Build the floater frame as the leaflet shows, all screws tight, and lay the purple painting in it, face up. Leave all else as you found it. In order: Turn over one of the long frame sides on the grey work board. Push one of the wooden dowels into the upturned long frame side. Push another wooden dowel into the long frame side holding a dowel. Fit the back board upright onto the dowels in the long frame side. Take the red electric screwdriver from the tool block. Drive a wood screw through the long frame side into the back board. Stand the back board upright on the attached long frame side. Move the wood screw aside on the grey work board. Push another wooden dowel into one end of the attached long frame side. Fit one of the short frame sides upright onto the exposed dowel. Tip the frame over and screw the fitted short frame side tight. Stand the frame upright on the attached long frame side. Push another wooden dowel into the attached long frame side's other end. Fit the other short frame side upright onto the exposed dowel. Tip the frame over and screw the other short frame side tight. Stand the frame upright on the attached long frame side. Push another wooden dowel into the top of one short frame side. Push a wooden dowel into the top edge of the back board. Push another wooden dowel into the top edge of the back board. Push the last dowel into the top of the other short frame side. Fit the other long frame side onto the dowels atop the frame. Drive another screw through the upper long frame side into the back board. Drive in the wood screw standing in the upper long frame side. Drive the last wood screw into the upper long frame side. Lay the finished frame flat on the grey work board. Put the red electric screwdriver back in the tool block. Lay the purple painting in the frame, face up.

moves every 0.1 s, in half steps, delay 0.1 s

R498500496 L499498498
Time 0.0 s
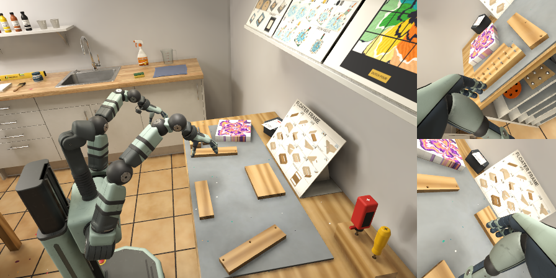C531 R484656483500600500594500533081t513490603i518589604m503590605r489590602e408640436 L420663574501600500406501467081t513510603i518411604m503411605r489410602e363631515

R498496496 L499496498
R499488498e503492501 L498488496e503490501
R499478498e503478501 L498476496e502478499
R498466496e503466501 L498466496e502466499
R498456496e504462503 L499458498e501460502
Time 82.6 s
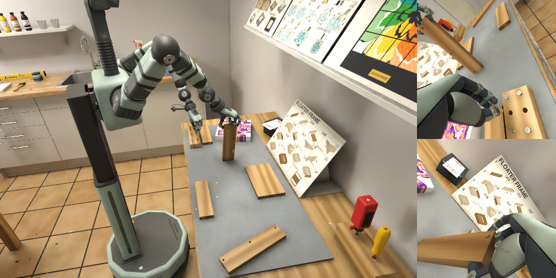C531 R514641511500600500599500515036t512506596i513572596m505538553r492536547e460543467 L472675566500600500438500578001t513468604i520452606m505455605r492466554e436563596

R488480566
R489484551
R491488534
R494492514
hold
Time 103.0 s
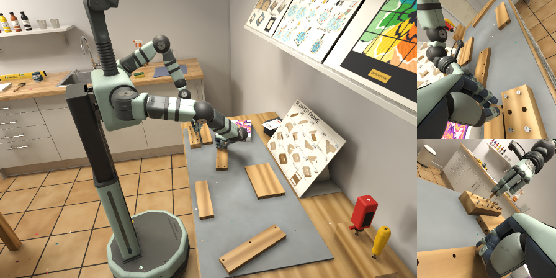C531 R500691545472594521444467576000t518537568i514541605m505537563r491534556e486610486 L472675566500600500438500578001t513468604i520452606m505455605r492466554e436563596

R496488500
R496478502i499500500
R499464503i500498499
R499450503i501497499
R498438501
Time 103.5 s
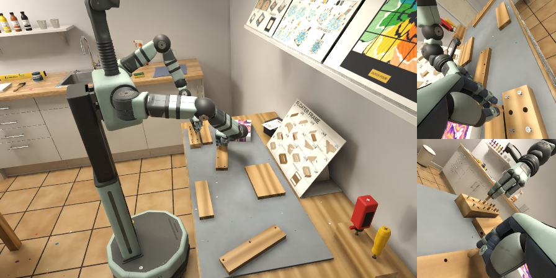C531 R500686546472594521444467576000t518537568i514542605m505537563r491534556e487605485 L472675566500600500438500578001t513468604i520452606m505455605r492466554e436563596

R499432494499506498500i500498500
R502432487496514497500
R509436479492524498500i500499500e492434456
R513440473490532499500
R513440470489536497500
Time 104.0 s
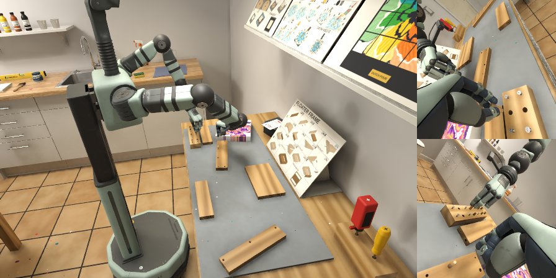C531 R502670542477595520454471584000t518537568i515539604m505537563r491534556e486589478 L472675566500600500438500578001t513468604i520452606m505455605r492466554e436562596

R513442470489536497500
R514442472489536497500
R514442472489536497500
R514442472489536497500
R514442472489536497500
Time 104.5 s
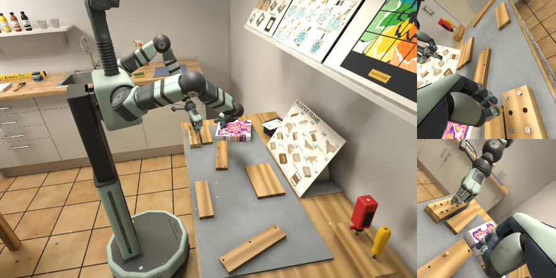C531 R507655534486597517483481597000t518537568i515540605m505537563r491534556e480572465 L472675566500600500438500578001t513468604i520452606m505455605r492466554e436563596

R513440470488536495500
R513440470488536495500
R514442472489536497500
R514442472489536497500
R514442472489536497500
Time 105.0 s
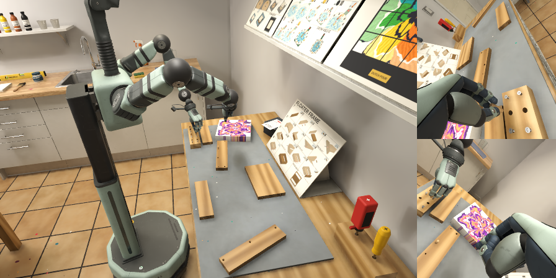C531 R512640526493599511516490598000t518537568i515540605m505537563r491534556e469558456 L472675566500600500438500578001t513468604i520452606m505455605r492466554e436563596

R516442471488536495500
R514442472488536495500e465466489
R513444473489534497500e468468495
R511452478492528498500e474474503
R509464484492522498500
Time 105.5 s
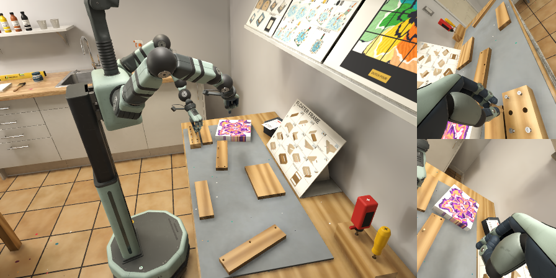C531 R516626518499600503546498589000t518537568i515540605m505537563r491534556e458548452 L472675566500600500438500578001t513468604i520452606m505455605r492466554e436563596

R504480491495512498500
hold
R496498502500500500500
R496498502
B500499500
B496492496
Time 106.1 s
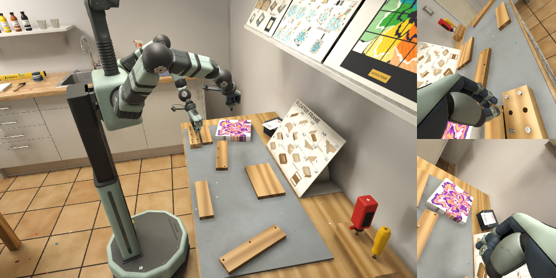C531 R518622516500600500553500585000t518537568i515540605m505537563r491534556e455545453 L472675566500600500438500578001t513468604i520452606m505455605r492466554e436563596

B488480490
B479467483
B473457478
B471452476
B472453477
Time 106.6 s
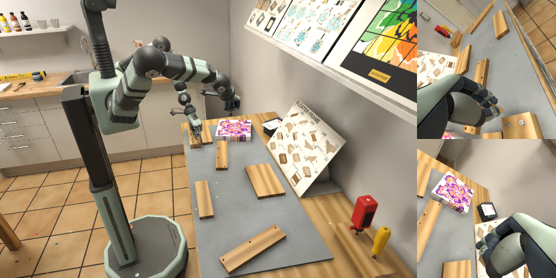C531 R515622497500600499556501583000t518537568i515540605m505537563r491534556e449545435 L472675549500600500441500581001t513468604i520452606m505455605r492466554e437562579

B476460480
B483472486
B492487493
hold
hold
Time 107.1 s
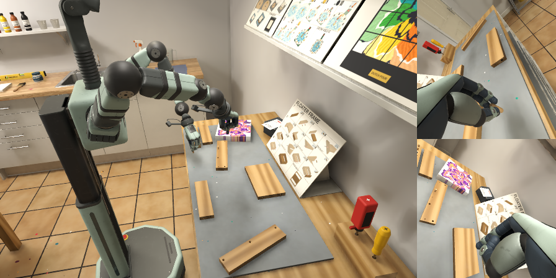C531 R509622466500600501561500579000t518537568i515540605m505537563r491534556e441545411 L469675520500600501447499584001t513468604i520452606m505455605r492466554e437563556

hold
hold
hold
hold
hold
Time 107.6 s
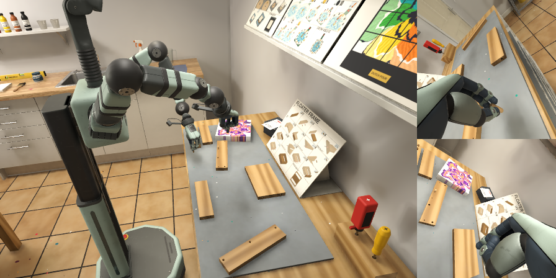C531 R509622467500600500561500579000t518537568i515540605m505537563r491534556e441545411 L470675522500600500447500584001t513468604i520452606m505455605r492466554e437563555

hold
hold
hold
L517498502500498500500
L540500503500496500500
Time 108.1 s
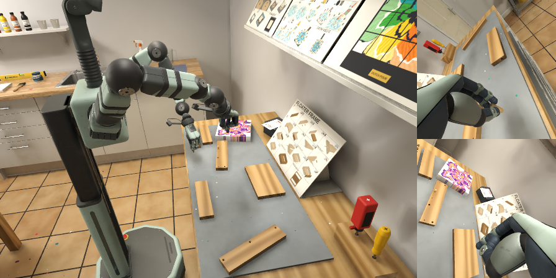C531 R510622468500600500561500579000t518537568i515540605m505537563r491534556e441545411 L470675522500600500446500584001t513468604i520452606m505455605r492466554e437563555

L559502509500494500500
L571504514500492500500
L578502515499492498500
L576504514499492498500
L567508511500494500500
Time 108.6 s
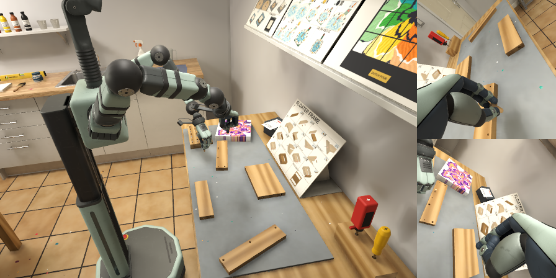C531 R510622467500600500561500579000t518537568i515540605m505537563r491534556e441545411 L486675524500600500442500581001t513468604i520452606m505455605r492466554e439568556

L557514508500494500500
L534522504
L515530503
L501528502
L496520502
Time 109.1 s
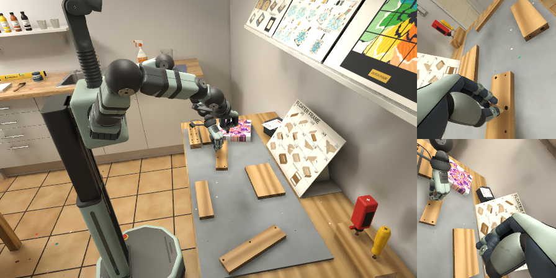C531 R510622467500600500561500579000t518537568i515540605m505537563r491534556e441545411 L499680525499600500439500579001t513468604i520452606m505455605r492466554e443579557

L496510502
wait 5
L496498502
hold
L497498504
hold
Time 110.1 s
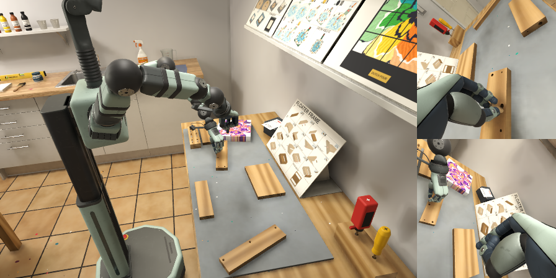C531 R509622467500600500561500579000t518537568i515540605m505537563r491534556e441545411 L499683525500600500439500579001t513468604i520452606m505455605r492466554e443581557

L496498502
L497498499
L501496490
L507496483
L506496486502500499500
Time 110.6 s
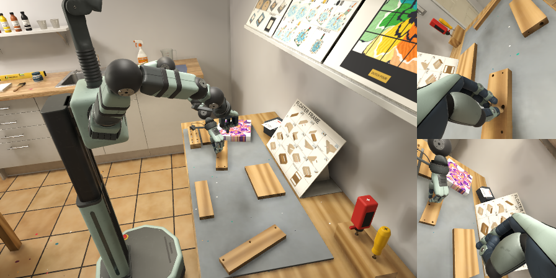C531 R509622467500600500561500579000t518537568i515540605m505537563r491534556e441545411 L499683524500600500439500579001t513468604i520452606m505455605r492466554e443581557

hold
hold
hold
hold
hold
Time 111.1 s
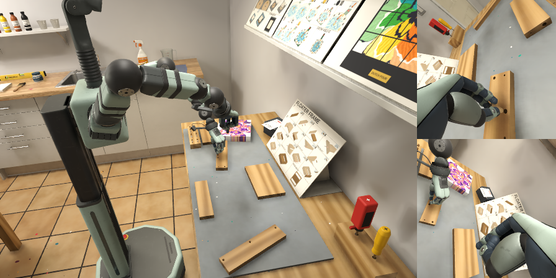C531 R509622467500600500561500579000t518537568i515540605m505537563r491534556e441545411 L500683523500600501439500579001t513468604i520452606m505455605r492466554e443581555

L498506501
L498510501498500501500
L496508502
hold
hold
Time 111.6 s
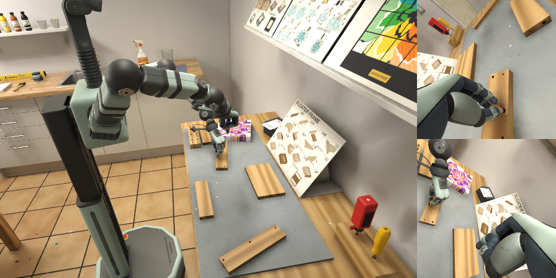C531 R510622467500600500561500579000t518537568i515540605m505537563r491534556e441545411 L500685523500600500439500579001t513468604i520452606m505455605r492466554e444583556

hold
L497500499
L498504501
L498506501
L498504501
L498504501
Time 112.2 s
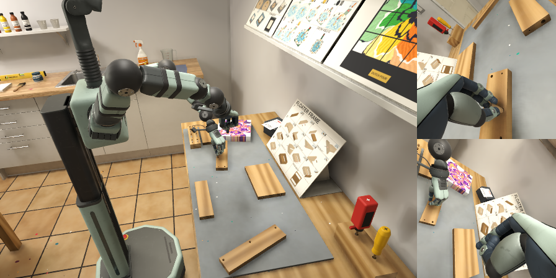C531 R509622467500600500561500579000t518537568i515540605m505537563r491534556e441545411 L500686523499600500439500579001t513468604i520452606m505455605r492466554e444584556

L496504502
L496504502
L496504500
hold
L496500500m500499500
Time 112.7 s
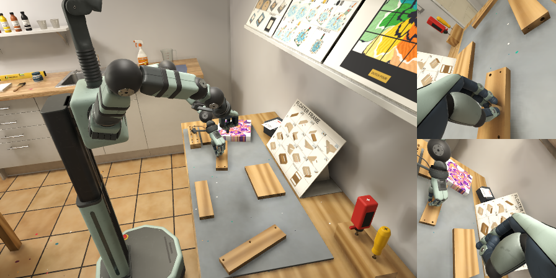C531 R509622467500600500561500579000t518537568i515540605m505537563r491534556e441545411 L500687523500600500439500579001t513468604i520452606m505455605r492466554e444585556

Lm500500499
hold
Lt500499500m500501500
hold
Lt500501500i500499500m500500501
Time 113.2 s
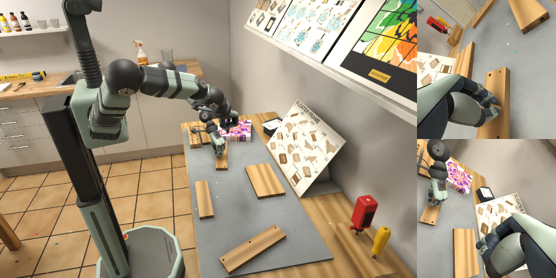C531 R509622467500600500561500579000t518537568i515540605m505537563r491534556e441545411 L500687523500600500439500579002t513468604i520453606m505455605r492466554e444585556

Lm500499500
Lt500501500i500498500m500498500
Lt500501500i500498500
Lt500503500i500496500m500496500
Lt500507500i500494500m500492500
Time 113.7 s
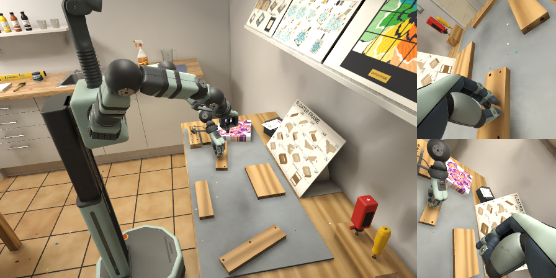C531 R509622467500600500561500579000t518537568i515540605m505537563r491534556e441545411 L500687523500600500439500579005t513469605i520450606m505453606r492466554e444585556

Lt500507500i500494500m500492500r500500501
hold
hold
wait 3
L496496502
L496490502
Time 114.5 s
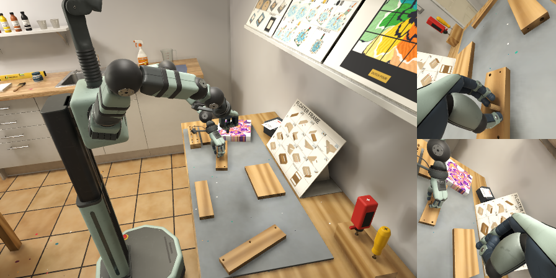C531 R509622467500600500561500579000t518537568i515540605m505537563r491534556e441545411 L500687523500600500439500579020t513477604i520444606m505444605r492466555e444585556

L498482501
L498476501
L496472502
L495476507
L494480514
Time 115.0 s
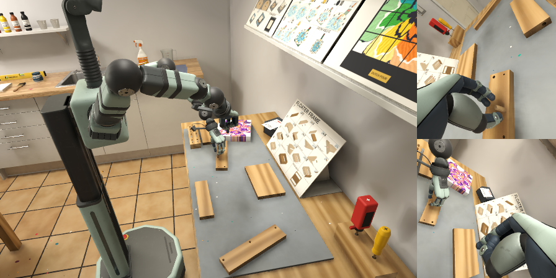C531 R509622467500600500561500579000t518537568i515540605m505537563r491534556e441545411 L500683523500600500439500579020t513477604i520444606m505444605r492466555e443581556

L494490519
L496496518
L495498512
L496498505
hold
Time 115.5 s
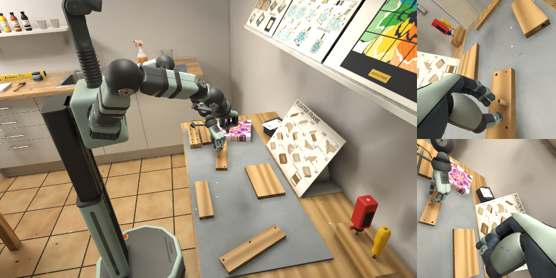C531 R509622468500600500561500579000t518537568i515540605m505537563r491534556e441545411 L499680527499600500439500579020t513477604i520444606m505444605r492466555e443579558

hold
L496506500
L496512502
L496514502
L496512502
L496510502
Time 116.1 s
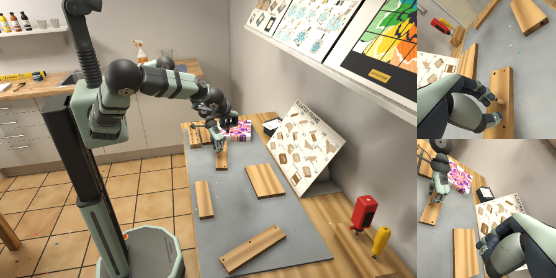C531 R509622467500600500561500579000t518537568i515540605m505537563r491534556e441545411 L499682527500600500439500579020t513477604i520444606m505444605r492466555e443581558

L496510502
L495512503
L495514503500498500500
hold
hold
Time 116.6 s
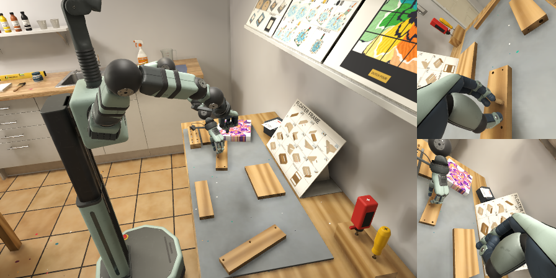C531 R509622467500600500561500579000t518537568i515540605m505537563r491534556e441545411 L499684526500600499439501579019t513477604i520445605m505444605r492466555e443582558

hold
hold
L493512504
L493518504
L494522506
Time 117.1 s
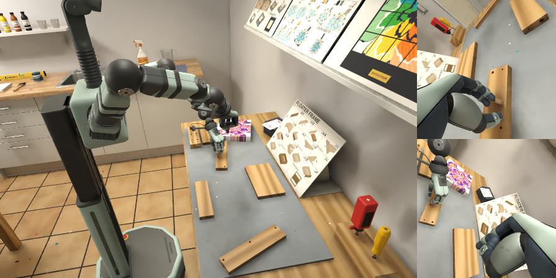C531 R509622467500600500561500579000t518537568i515540605m505537563r491534556e441545411 L499685526501600499438501579019t513477604i520445605m505444606r492466555e443583558

L492524507
L493526508
L493528508i501498501
L491528509i501497501
hold
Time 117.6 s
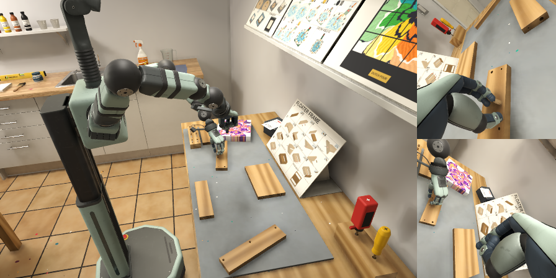C531 R509622467500600500561500579000t518537568i515540605m505537563r491534556e441545411 L499686526501600498438503579019t513477604i520446604m505444606r492466555e444585558

Li501496502
hold
Li500496502
hold
L488526511i500496502
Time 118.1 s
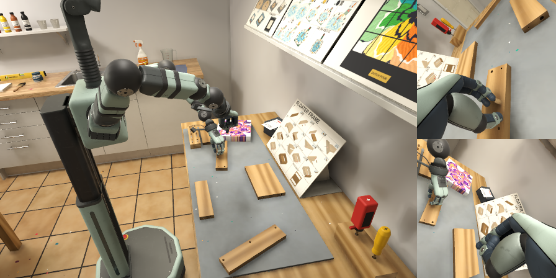C531 R509622467500600500561500579000t518537568i515540605m505537563r491534556e441545411 L500686526502600498438503579019t513477604i520445605m505444606r492466555e444585559

L489528513i500496502
L491530512i500496502
L490534510
L490536510
hold
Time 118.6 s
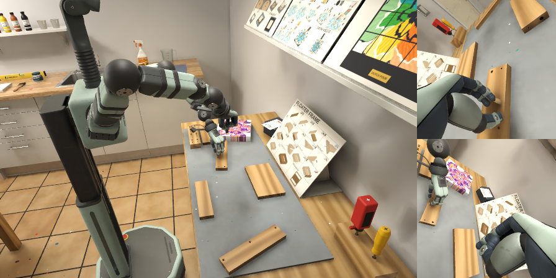C531 R509622467500600500561500579000t518537568i515540605m505537563r491534556e441545411 L500686526502600497438504579020t513477604i520445605m505444606r492466555e444586559

L489538513
Li501495502
hold
hold
L498504501i500501500
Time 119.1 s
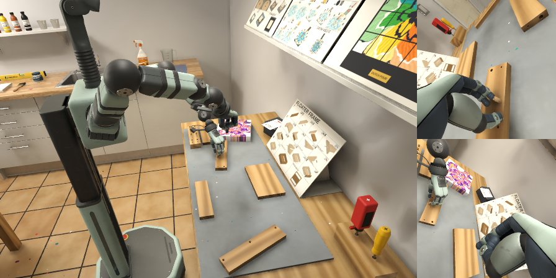C531 R509622467500600500561500579000t518537568i515540605m505537563r491534556e441546411 L498690528500600498438501579022t513477604i520440607m505444606r492466555e444588559

L495492503i499500500
L495482498
L497470495i499502499
L498462496i500502499
L499458498i500502499
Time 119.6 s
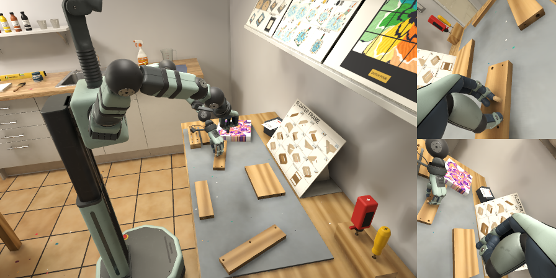C531 R510622467500600500561500579000t518537568i515540605m505537563r491534556e441545411 L499687527500600499438500579021t513477604i520443606m505444606r492466555e444584558

L500450500
L500442500
L498440501
L497446499
L498466501
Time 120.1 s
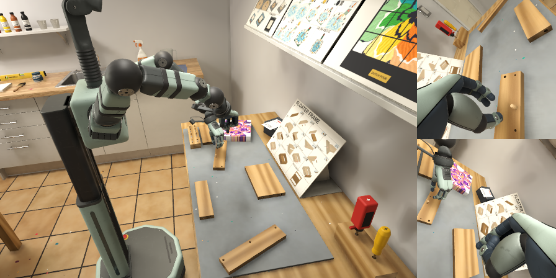C531 R509622467500600500561500579000t518537568i515540605m505537563r491534556e441545411 L499674527500600500438500579020t513477604i520444605m505444606r492466555e441573557

hold
L496498502
hold
B500499499
B501493496
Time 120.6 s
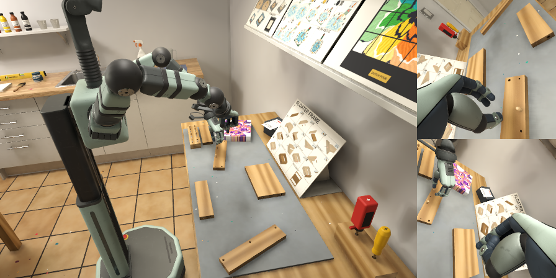C531 R510622467500600500561500579000t518537568i515540605m505537563r491534556e441545411 L499670527500600500438500579020t513477604i520444605m505444606r492466555e440570557

B503481490
B505468482
L503500489 B506457476
B507450472
B507447470
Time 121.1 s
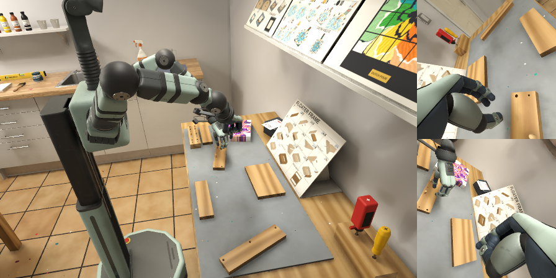C531 R513622452500600499565501576000t518537568i515540605m505537563r491534556e442546397 L505670511500600499442501581020t513477604i520444605m505444606r492466555e448570543

B507449471
B506455474
B505463479
B503475486
B502488493
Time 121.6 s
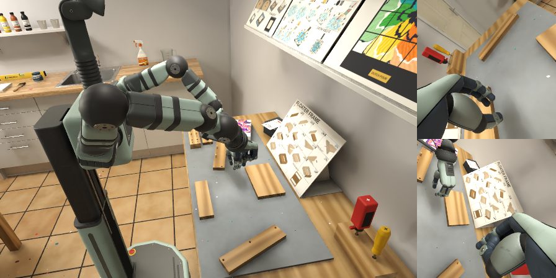C531 R518622413500600501572500570000t518537568i515540605m505537563r491534556e442545367 L517670473500600500450500587020t513477604i520444605m505444606r492466555e462570513

hold
hold
hold
hold
hold
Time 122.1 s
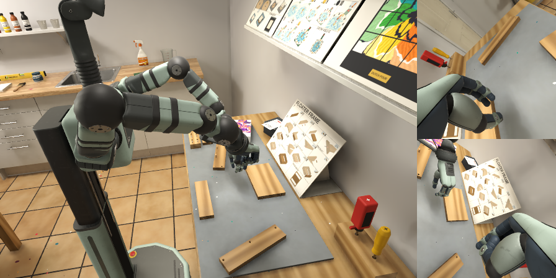C531 R518622410500600500573500569000t518537568i515540605m505537563r491534556e442545364 L517670470500600499451501587020t513477604i520444605m505444606r492466555e464570509

hold
hold
hold
hold
hold
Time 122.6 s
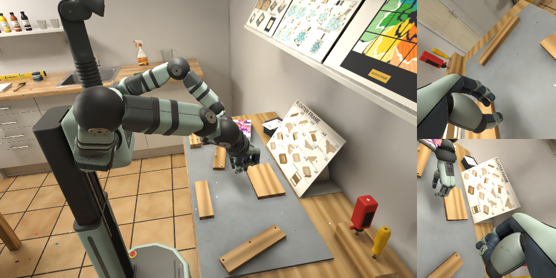C531 R519622409500600500573500569000t518537568i515540605m505537563r491534556e442545364 L518670469500600500451500587020t513477604i520444605m505444606r492466555e464570509

Lt502499500i500497500
Lt521490498i502484501m500490503r500501504
Lt538474489i503460494m500467503r499497523
Lt540459475i502444481m499442491r496466544
Lt522451464m498443482r494421529
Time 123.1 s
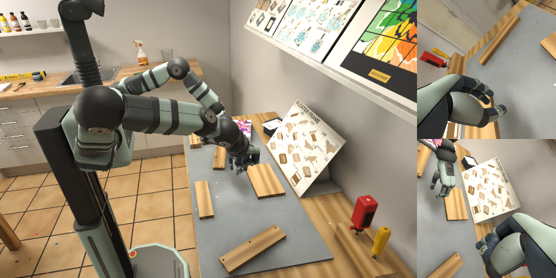C531 R519622409500600500573500569000t518537568i515540605m505537563r491534556e442545364 L518670469500600500451500587026t532469603i521428606m506433609r491467562e464570508

Lt499456465r495417504
Lt491473478i500492493
Lt493490492i500496496m500494494r500487492
Lt496502505i501503502m500514509r500505504
Lt493508511i502508507m500561513r502542516
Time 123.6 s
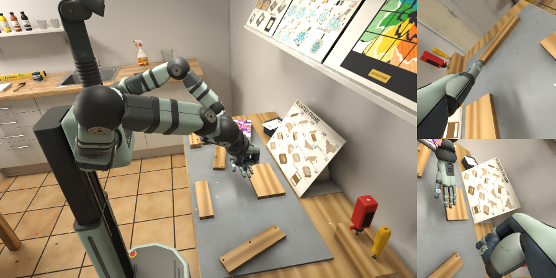C531 R519622409500600500573500569000t518537568i515540605m505537563r491534556e442545364 L518670469500600500451500587022t551414562i522383586m504376591r486383586e464570509

Lt487514514i502520514m501588484r505576495
Lt481515512m501571454r506575463
Lt484512507m501534454r502544450
Li500508504r500512466
Lt496502499r501501488
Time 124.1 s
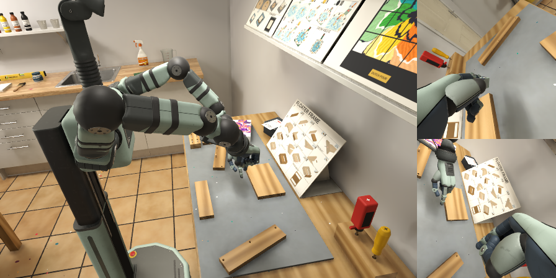C531 R519622409500600500573500569000t518537568i515540605m505537563r491534556e442545364 L518670469500600500451500587000t532430579i524402599m505466563r491469565e464570509

Lt499502501i500504502m500500495r500499495
Rt501501501i499504501 Lt500502500m500499496r500499496
Rt511511505i498524504m500500511r500499504
Rt522523507i500552498m498519535r499503523 Lt499501500
Rt526533502i506569483m498561540r496535544 Lm500500499
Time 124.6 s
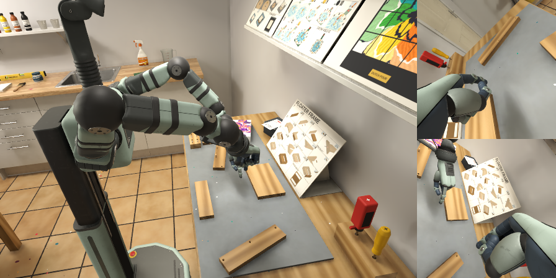C531 R519622409500600500573500569000t520539569i514545606m505536565r491533556e442545364 L518670469500600500451500587000t528434579i524407602m505466554r491468550e464570509

Rt521537493i507558473m499587514r494579528
Rt508532486i508533478m501571492r495583504
Rt502519488m501536483r496556483
Rt498508493i503500500r500516490
Rt498497504i502494506m500488508r500495503
